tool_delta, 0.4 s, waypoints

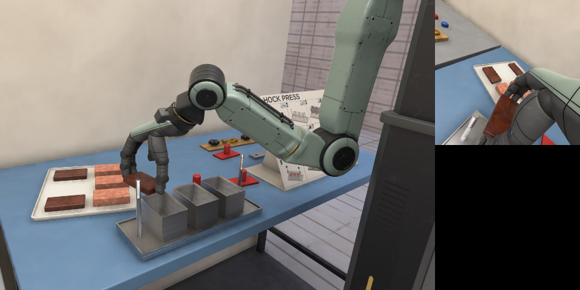R -146 326 670, -11 99 -9, -77 -3 63, 86, tips 20 2 149, 31 108 150, 8 108 150, -13 52 67. Base. Camera 448, 2 33 94, 100 -6 0

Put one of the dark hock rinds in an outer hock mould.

R491446505499499522486t500514501i500493500m500493500r500500500 B500500501
